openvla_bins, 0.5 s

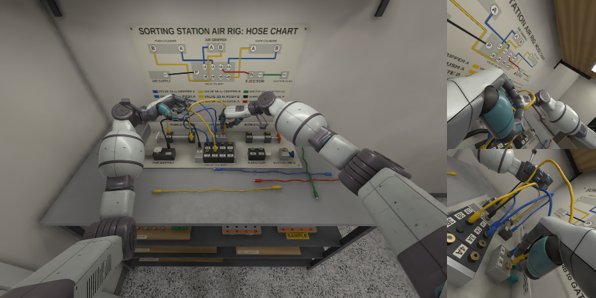R 13 -122 920, -33 39 86, -93 -28 -23, 0, tips 19 49 152, 34 72 156, 9 61 152. L -139 -149 725, 92 37 -9, -37 79 -50, 0, tips 24 -47 134, 28 -65 136, 9 -56 78. Base. Head 0 45. Camera 666, 0 -71 -71

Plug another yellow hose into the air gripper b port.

125 128 132 128 128 128 0 128 128 128 128 128 128 128 128 128 128 128 128 128 128 128 0 128 128 128 128 128 128 128 128 128 128 128 128 128 128
